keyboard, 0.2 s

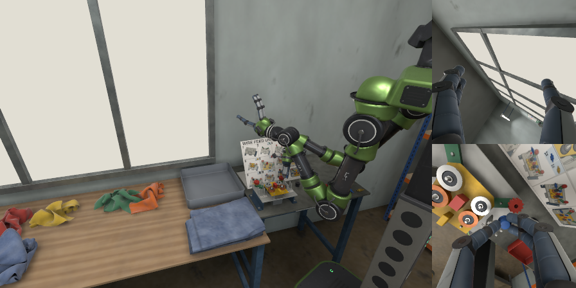R 396 779 1130, 4 100 8, 38 -8 92, 9, tips 0 -14 145, 12 13 147, -12 13 147. L 146 353 1066, -58 -62 53, -46 79 41, 126, tips 0 75 145, 12 -74 147, -12 -74 147. Base. Camera 924, 0 45 89, 100 1 0

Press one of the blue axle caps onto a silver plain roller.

R> a47 r9 s21 i1 q6 x9 thumb 0 -1 1 index 0 -1 -1
